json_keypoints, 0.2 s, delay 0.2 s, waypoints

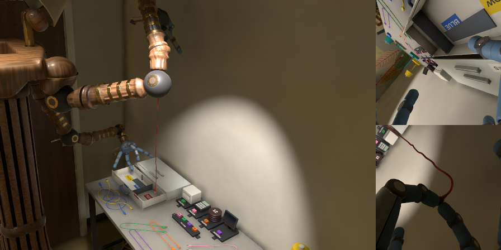R 597 -261 1040, 58 25 -78, 81 -7 58, 4, tips 0 -11 163, 116 0 177, 0 12 163, -116 0 177. L 642 127 154, 1 -81 -58, -1 58 -81, 123, tips 0 75 179, 145 0 159, 0 -68 179, -144 0 159. Base. Camera -294 -1619 1277, 57 72 -38, 80 -60 6
{"right": {"points": [527.7, -290.8, 1133.3, 587.2, -259.7, 1033.1, 606.7, -261.3, 1047.1], "thumb": [0.0, -11.4, 163.5], "index": [115.6, 0.0, 176.9], "middle": [0.0, 12.3, 163.5], "ring": [-115.6, 0.1, 176.9]}, "left": {"points": [640.8, 224.1, 223.9, 641.1, 168.5, 95.7, 643.0, 84.9, 212.1], "thumb": [0.0, 75.1, 178.9], "index": [144.9, 0.1, 158.6], "middle": [0.2, -67.9, 178.8], "ring": [-144.0, 0.3, 159.2]}, "base": [0.0, 0.0, 0.000]}

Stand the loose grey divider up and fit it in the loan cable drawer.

{"right": {"points": [527.5, -291.1, 1133.8, 588.2, -260.2, 1034.5, 604.5, -261.5, 1046.0], "thumb": [0.0, -3.4, 157.3], "index": [115.3, 0.0, 177.0], "middle": [0.0, -1.6, 152.5], "ring": [-115.5, 0.1, 176.9]}, "left": {"points": [649.3, 226.3, 194.1, 649.4, 170.4, 64.2, 650.5, 85.1, 187.1], "thumb": [0.0, 74.6, 178.4], "index": [146.0, 0.2, 157.6], "middle": [0.3, -74.5, 178.8], "ring": [-146.0, 0.3, 157.0]}, "base": [0.3, 0.0, 0.000]}
